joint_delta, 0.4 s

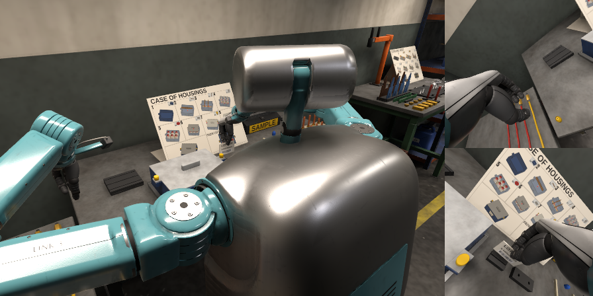R joints 102 47 -89 106 59 -74 64, 580 -200 969, 0 0 -100, 100 -1 0, 0, tips 15 40 124, 21 53 125, 5 52 125. L joints 112 85 -80 130 75 -85 55, 441 369 1052, 0 -1 -100, -98 -20 0, 26, tips 15 -26 124, 21 -67 125, 4 -67 125. Torso joints 249. Base. Camera -226 375 1463, 73 -50 -47, -57 -82 0

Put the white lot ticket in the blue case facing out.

R570441532583557379600500t501512496i499494497m500495497 L499500500500500501500500t500500500i500500500m500500500 B500500500
